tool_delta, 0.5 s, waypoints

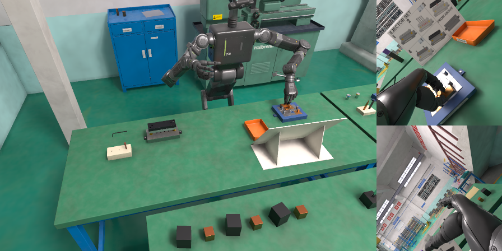R 123 604 1158, 92 -14 -37, -39 -11 -92, 96, tips 15 -12 123, 21 106 124, 4 106 125, -13 107 122, -28 104 102. L 651 1008 1407, 1 100 -2, -3 2 100, 5, tips 15 -35 124, 24 -55 125, 7 -56 125, -10 -43 57, -21 -39 53. Base. Camera 1081, -1 65 76, 100 2 0

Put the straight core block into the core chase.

R500500500i500500500m500500500r500500500l500500500 L500501507500499500495t501485495i499507497m499508496r500501499l501500500 B500500500
